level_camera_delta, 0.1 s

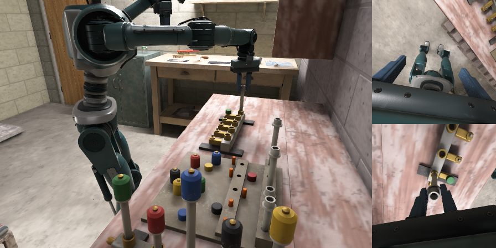R 247 289 1042, 1 100 1, -98 2 -18, 27. L -93 68 1168, 0 100 0, 25 0 -97, 110. Base. Camera 458, 0 40 92, 100 0 0

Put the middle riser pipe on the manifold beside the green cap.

R500503499498500502513 L504500501500500500500 B500500500
